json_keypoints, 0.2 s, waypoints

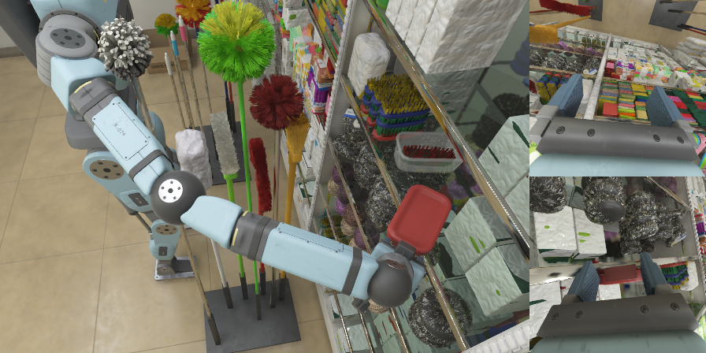R 696 -764 1254, 53 51 -68, -69 72 0, 62. L 504 -86 1627, 0 0 -100, 0 100 0, 94. Camera 366 -1038 1973, 10 59 -80, 99 -17 0
{"right": {"points": [631.8, -825.3, 1335.0, 724.0, -794.1, 1253.8, 667.6, -734.7, 1253.8]}, "left": {"points": [503.6, -85.6, 1747.3, 503.6, -28.7, 1627.3, 503.8, -142.7, 1627.3]}}

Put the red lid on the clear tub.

{"right": {"points": [636.8, -820.6, 1334.1, 729.1, -789.4, 1252.9, 672.7, -730.0, 1252.9]}, "left": {"points": [503.5, -85.5, 1747.3, 503.5, -28.6, 1627.3, 503.6, -142.6, 1627.4]}}
